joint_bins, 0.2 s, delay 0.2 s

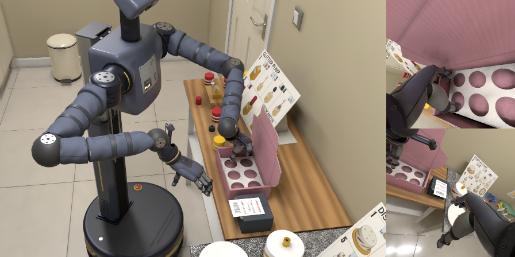R joints 82 89 -90 133 61 -53 40, 438 -318 196, 4 1 -100, 98 22 4, 96, tips 15 -12 123, 21 106 124, 4 106 125, -13 107 122, -28 104 102. L joints 79 2 -100 78 63 -109 138, 515 14 84, -11 2 -99, -45 -89 3, 66, tips 15 -6 125, 24 -87 125, 6 -87 125, -10 -40 65, -21 -39 60. Torso joints 719. Base. Camera 766 -1201 1187, -28 73 -62, 92 38 4

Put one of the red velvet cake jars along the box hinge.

129 124 129 130 126 124 134 255 128 128 128 128 128 128 128 128 128 128 128 128 128 128 128 138 139 125 155 123 135 115 176 128 128 128 128 128 128 128 128 128 128 128 128 128 128 128 126 128 128 128
